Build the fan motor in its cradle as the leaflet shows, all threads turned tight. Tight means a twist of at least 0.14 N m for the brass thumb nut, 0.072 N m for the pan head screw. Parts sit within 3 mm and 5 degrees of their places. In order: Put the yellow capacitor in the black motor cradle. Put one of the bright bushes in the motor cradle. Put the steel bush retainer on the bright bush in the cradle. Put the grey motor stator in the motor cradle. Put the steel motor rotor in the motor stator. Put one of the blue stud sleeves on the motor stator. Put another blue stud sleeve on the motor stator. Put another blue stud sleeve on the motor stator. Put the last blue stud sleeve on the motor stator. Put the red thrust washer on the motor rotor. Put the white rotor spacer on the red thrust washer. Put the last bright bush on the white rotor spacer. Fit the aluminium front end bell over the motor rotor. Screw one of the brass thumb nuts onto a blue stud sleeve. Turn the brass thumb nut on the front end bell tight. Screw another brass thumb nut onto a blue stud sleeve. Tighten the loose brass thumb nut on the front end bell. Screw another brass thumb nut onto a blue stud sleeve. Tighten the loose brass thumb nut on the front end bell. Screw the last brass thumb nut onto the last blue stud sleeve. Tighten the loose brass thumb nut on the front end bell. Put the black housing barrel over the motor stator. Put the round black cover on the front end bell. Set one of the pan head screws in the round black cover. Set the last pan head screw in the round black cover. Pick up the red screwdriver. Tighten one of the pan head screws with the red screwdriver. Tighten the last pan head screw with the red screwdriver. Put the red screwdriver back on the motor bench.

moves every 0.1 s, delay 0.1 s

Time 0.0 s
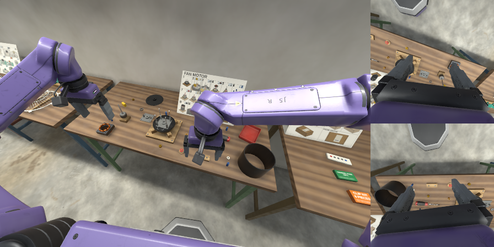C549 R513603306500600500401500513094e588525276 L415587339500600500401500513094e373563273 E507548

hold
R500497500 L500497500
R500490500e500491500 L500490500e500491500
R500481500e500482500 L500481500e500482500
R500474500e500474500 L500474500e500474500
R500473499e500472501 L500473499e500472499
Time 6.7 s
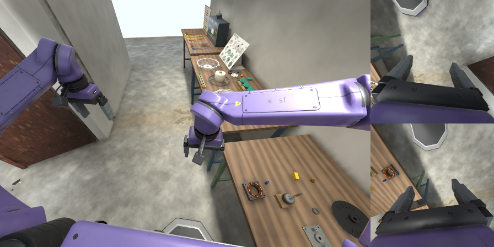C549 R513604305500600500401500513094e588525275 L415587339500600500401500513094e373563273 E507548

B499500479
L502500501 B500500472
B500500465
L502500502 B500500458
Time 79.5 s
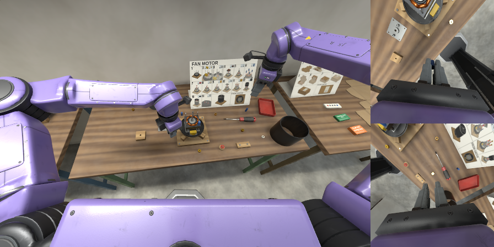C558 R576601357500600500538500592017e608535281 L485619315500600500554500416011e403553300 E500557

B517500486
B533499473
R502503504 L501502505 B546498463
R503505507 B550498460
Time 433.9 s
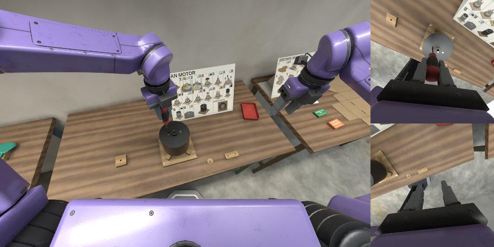C558 R583589321500600500600500507046e630561257 L479594322498600500590501543029e413513279 E500557

L499505500499579500500e490511508
L499505500499580500500e490511508
L499504500499580500500
L499504500499579500500
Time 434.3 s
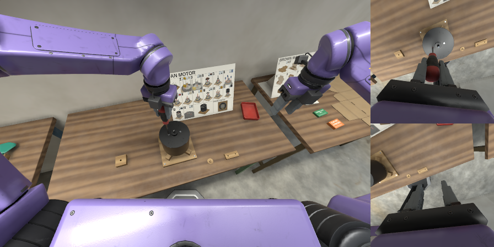C558 R583589322500600500600500507046e630561257 L479594322499600501593502462029e410516281 E500557

L499504500499579500500
L499504500499579500500
L499504500499579500500
L499504500500579500500
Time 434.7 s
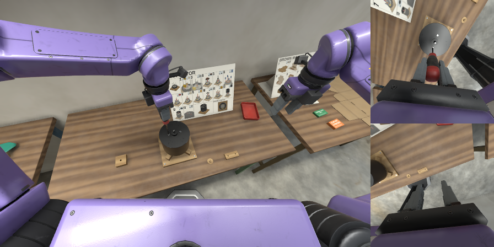C558 R583589322500600500600500507046e630561257 L479594322500600502535502406029e407519283 E500557

L500504500500579500500e495508505
L500504500500579500500e496507504
L500504500500579500500
L500504500500579500500
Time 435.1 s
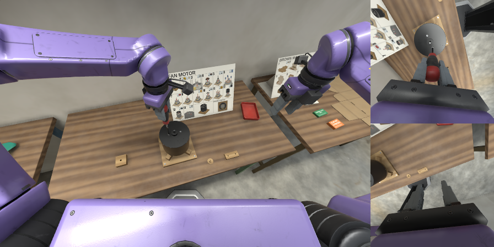C558 R583589322500600500600500507046e630561257 L480594322501600502455502411029e406522284 E500557

L500504500499580500500
L499504501499580500500
L499504501499579500500
L499504500500579500500
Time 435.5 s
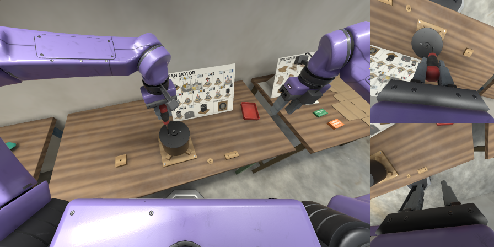C558 R583589322500600500600500507046e630561257 L479594322501600500404501473029e405524285 E500557

L499504500500575500500
L500504500500556500500
L500504500500534500500
hold
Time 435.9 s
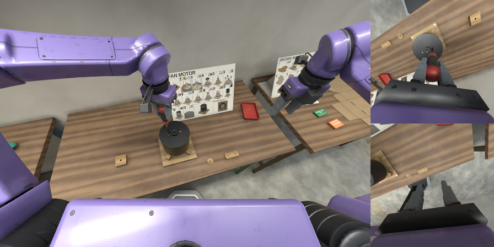C558 R583589322500600500600500507046e630561257 L479594322501600500410501543029e404526287 E500557

hold
hold
hold
L500498500499497500500
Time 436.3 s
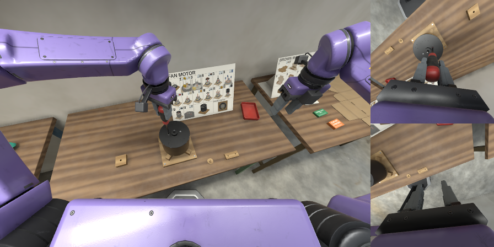C558 R583589322500600500600500507046e630561257 L479594322501600500414501550029e404526287 E500557

L500493500499489500500
L500492500499469500500e502493495
L500492500499448500500
L500495499500432501500
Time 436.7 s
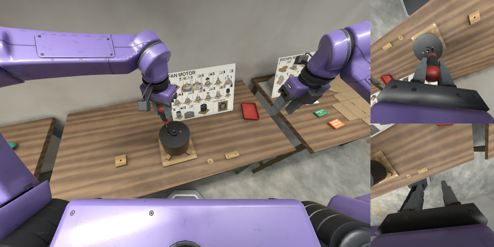C558 R583589321500600500600500507046e630561257 L480593321501600499407501535029e404525286 E500557

L500497499500424501500
L500498500500421501500
L500499500499420501500
L500498500499419501500e505492495
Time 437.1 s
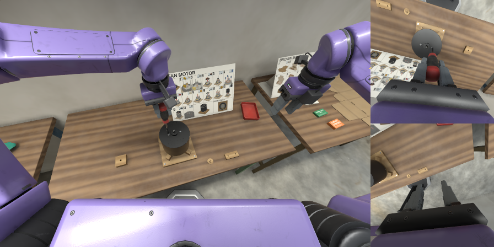C558 R583589321500600500600500507046e630561257 L480592321500600499409500459029e405523285 E500557

L500498500499419501500
L500498499500419501500
L501499499500419501500
L501498499500419501500
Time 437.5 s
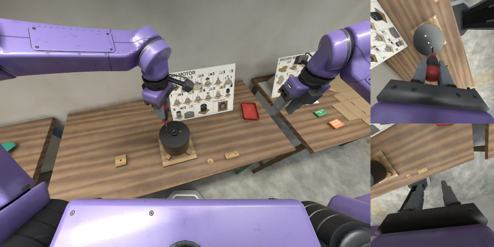C558 R583589321500600500600500507046e630561257 L480591321500600498470499404029e406521283 E500557

L500498500500419501500e507489493
L500498500500419501500
L500498500500419502500
L501499499500419501500
